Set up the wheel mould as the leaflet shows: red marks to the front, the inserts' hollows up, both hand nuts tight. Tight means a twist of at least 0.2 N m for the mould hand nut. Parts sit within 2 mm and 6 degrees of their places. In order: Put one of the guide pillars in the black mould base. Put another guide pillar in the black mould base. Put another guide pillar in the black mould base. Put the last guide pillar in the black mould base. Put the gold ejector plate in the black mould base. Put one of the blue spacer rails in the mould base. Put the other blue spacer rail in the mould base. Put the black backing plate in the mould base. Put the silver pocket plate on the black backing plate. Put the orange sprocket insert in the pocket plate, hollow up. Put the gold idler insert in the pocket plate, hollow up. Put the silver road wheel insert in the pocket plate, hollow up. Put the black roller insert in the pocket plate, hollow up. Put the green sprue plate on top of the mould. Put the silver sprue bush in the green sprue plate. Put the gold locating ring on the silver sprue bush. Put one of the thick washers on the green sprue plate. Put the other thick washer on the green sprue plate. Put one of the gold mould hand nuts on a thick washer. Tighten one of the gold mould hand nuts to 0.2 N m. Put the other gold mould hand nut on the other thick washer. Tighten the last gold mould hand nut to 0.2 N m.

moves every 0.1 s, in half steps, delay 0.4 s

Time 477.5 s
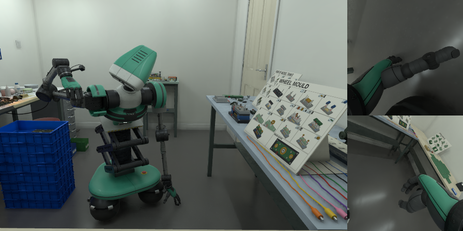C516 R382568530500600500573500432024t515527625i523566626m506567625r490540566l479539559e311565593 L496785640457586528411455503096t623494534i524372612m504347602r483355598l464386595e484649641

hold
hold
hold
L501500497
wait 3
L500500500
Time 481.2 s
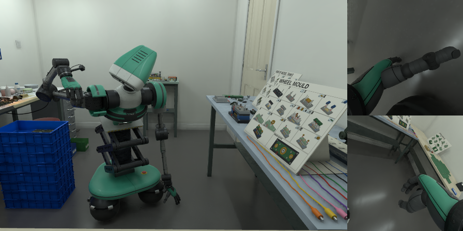C516 R382568530500600500573500432024t515527625i523566626m506567625r490540566l479539559e311565593 L496783640457586528411455503096t623495534i520372612m503355610r483355598l464386595e483649651

L500492500
L500496500i501499499
Li501499499
Li501498498
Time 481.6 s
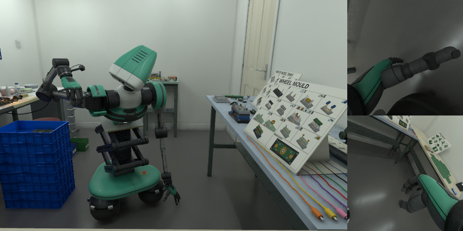C516 R382568530500600500573500432024t515527625i523566626m506567625r490540566l479539559e311565593 L496780640458586528411455503096t623495534i523373613m504356611r483355598l464386595e482648658

hold
Lt500498502i501495497
Lt499486516i503494495m500498499
Lt484455540i507486487m501493494r498499498l497497497
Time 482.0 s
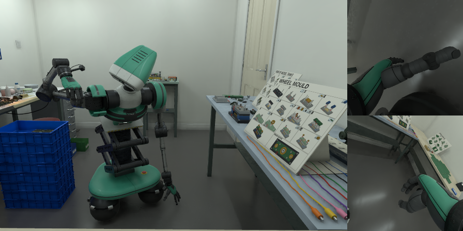C516 R382568530500600500573500432024t515527625i523566626m506567625r490540566l479539559e311565593 L496779640457586528411455503096t623495534i524374614m504356611r483355598l464386595e482648659

Lt462432546i508485484m501490490r496498497l493494494
Lt449433535i507489488m501490489r495497496l491492490
Lt461456514i504493491l492495493
Lt478481504l493496493
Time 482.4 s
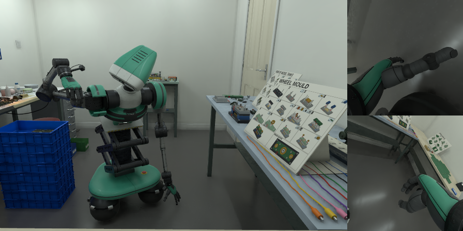C516 R382568530500600500573500432024t515527625i523566626m506567625r490540566l479539559e311565593 L496779640457586528411455503096t621480551i527367608m504353609r482355597l464385594e482648659

Lt490493501
hold
L500500500498500501500i499505506m500505506r500506507l500505505
L501498502496500502500l501505506
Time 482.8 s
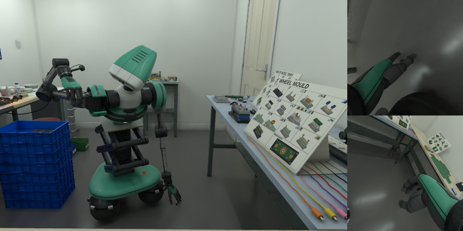C516 R382568530500600500573500432024t515527625i523566626m506567625r490540566l479539559e311565593 L496779640457586528411455503051t574415586i534354594m505343598r477352593l453378585e482648659

L502498504492500501500i499505506m500504504r501506507l501505506
L502498504489500500500i500504505m500504505r501504504
L500498504490500502500i500501502m500501501r500502502
L502496504488500503500t498499499i500502502m500503503r500503504l501502502
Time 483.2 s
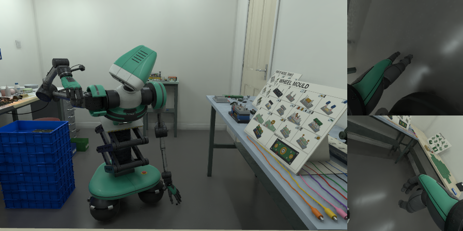C516 R382568530500600500573500432024t515527625i523566626m506567625r490540566l479539559e311565593 L496779640457586527411454504045t569412587i534358598m505347603r477357599l452381587e482648659

L501498506490500502500t497498499i500502502m500504503r501505505l501502502
L502498504492500501500t497498499i500503502m500502501r501506505l501503503
L502500504494500501500t495496498i500502502m500500499r501504503l501503503
Lt502502501i500499499m500496496r499495496l499498498
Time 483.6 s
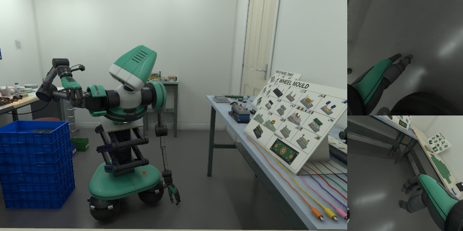C516 R382568530500600500573500432024t515527625i523566626m506567625r490540566l479539559e311565593 L496778640456588520412454507041t568412586i533360601m505351608r478360602l452383590e482647664

Lm500496496
hold
Lm500496496
hold
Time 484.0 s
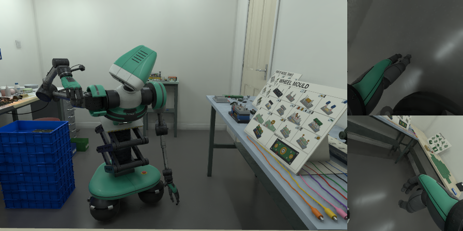C516 R382568530500600500573500432024t515527625i523566626m506567625r490540566l479539559e311565593 L496778641456588516412454510035t564409585i533363603m505356613r479364606l453386593e482646666

hold
Lm500499498
hold
hold
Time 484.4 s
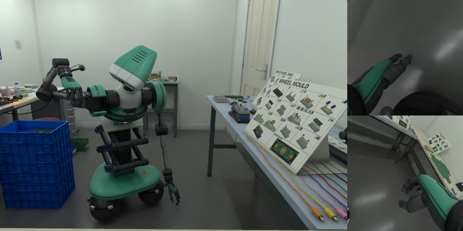C516 R382568530500600500573500432024t515527625i523566626m506567625r490540566l479539559e311565593 L496778641456588516412454510040t568412587i533361602m505353609r478360603l452383590e482646665

hold
Lm500497497
Lm500497497
hold
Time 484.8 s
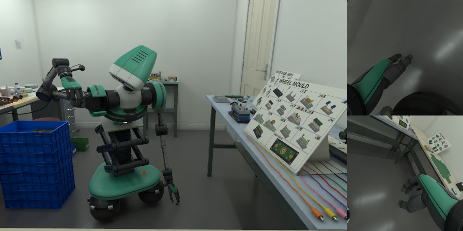C516 R382568530500600500573500432024t515527625i523566626m506567625r490540566l479539559e311565593 L496778641456588516412454510039t568412587i533361602m505355611r478360603l452383590e482646665

Lm500498497
Li499503503m500499498l501502502
L499500498504500498500
L498500496508500499500
L500500496508500499500l500501501
L501500497508500499500m500497497
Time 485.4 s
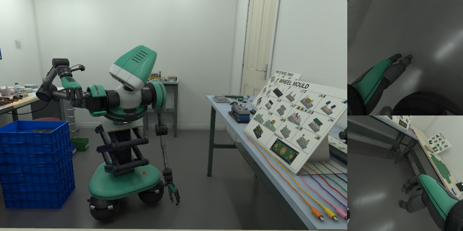C516 R382568530500600500573500432024t515527625i523566626m506567625r490540566l479539559e311565593 L496778641456588516412454510039t568412587i533362603m505355611r478360603l452383590e482646665

Lr500497496
L499500498r500496495
Lr500495494
Li501499498m500493492r499494493
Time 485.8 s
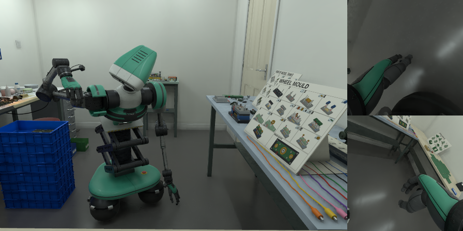C516 R382568530500600500573500432024t515527625i523566626m506567625r490540566l479539559e311565593 L496779641456588521411454507037t568412587i532364605m505356612r478360603l453385592e482647663

Li500500499m500494493r499496495
Lt498498499i500502501m500496495r500499499l500502501
Lt506503497m499497497r500501501
Lt504501495
